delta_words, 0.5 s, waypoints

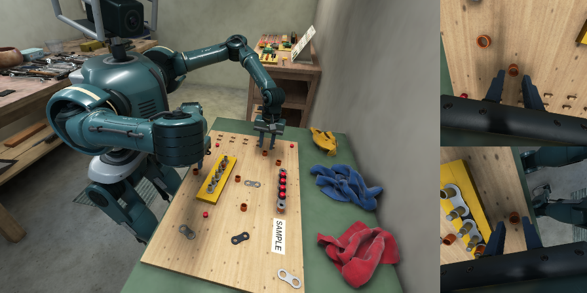R -86 529 612, 0 100 0, -94 0 34, 30. L 192 529 731, 0 100 0, -94 0 34, 31. Base. Camera 1444, 1 59 81, 100 -1 0

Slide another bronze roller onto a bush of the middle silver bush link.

R left 1 down 12 away 3 tipaway 0 L down 13 tipaway 0 B501500500
